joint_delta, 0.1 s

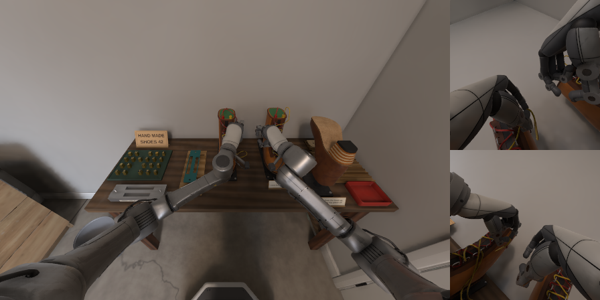R joints 20 34 -30 116 -4 -33 43, 689 -153 196, 70 29 -65, 59 27 76, 5, tips 17 35 122, 19 66 124, 7 47 80, -11 43 71. L joints 39 15 -51 87 -62 -43 91, 727 -73 217, 88 -24 -40, -38 14 -91, 0, tips 18 -43 123, 20 -59 125, 7 -49 67, -12 -47 60. Torso joints 672. Base. Head 0 42. Camera 139 -1 617, 74 0 -67, 0 -100 0

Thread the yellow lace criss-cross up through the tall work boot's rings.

R522579442544487464440501t500500500i500500500m500500500r500501500 L530505494527531489428500t501491496i501509496m500501500r500500500 B500500500
